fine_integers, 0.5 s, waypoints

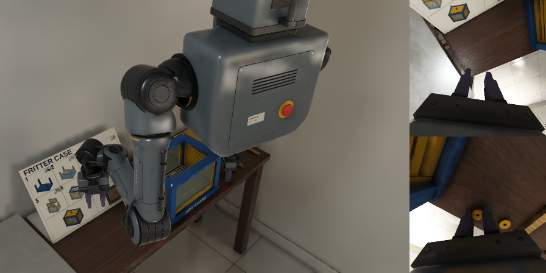R 407 -343 16, 0 0 -100, 87 -50 0, 23. L 310 310 249, 0 0 -100, -34 -94 0, 32. Base. Camera -639 596 1195, 66 -50 -57, -56 -83 7
40745,-34269,1597,-27172,-15737,-6,2334,30994,30991,24891,-30925,5456,18,3230,0,0,0

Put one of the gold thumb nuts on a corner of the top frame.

40743,-34376,8655,-27184,-15733,-25,1334,31005,30972,24893,-30925,5456,18,3230,13,-1,0
